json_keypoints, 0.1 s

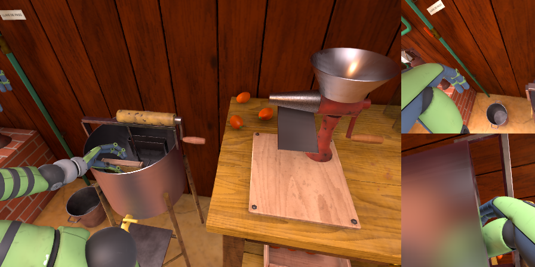R 453 -311 793, -9 -74 -66, 91 -34 26, 58, tips 15 2 145, 23 76 144, 6 76 144. L 569 -68 1112, 0 0 -100, -100 0 0, 118, tips 15 27 141, 23 -110 144, 6 -110 144. Camera -238 -352 1440, 70 -30 -65, -44 -89 -6
{"right": {"points": [463.5, -222.3, 872.3, 417.8, -298.3, 782.4, 488.6, -324.6, 802.7], "thumb": [15.0, 2.4, 145.2], "index": [22.8, 75.5, 144.0], "middle": [6.1, 75.5, 143.7]}, "left": {"points": [569.3, -68.1, 1231.6, 500.0, -68.0, 1111.8, 638.1, -67.9, 1111.5], "thumb": [15.1, 27.5, 140.9], "index": [23.1, -110.2, 143.8], "middle": [6.1, -110.3, 143.7]}}

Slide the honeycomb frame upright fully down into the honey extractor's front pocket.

{"right": {"points": [462.7, -222.8, 890.6, 418.8, -299.8, 801.5, 486.4, -324.8, 821.1], "thumb": [14.9, 4.9, 145.2], "index": [22.8, 75.2, 144.0], "middle": [5.7, 75.3, 143.3]}, "left": {"points": [569.2, -68.1, 1231.7, 499.9, -68.0, 1111.8, 638.0, -68.0, 1111.6]}}
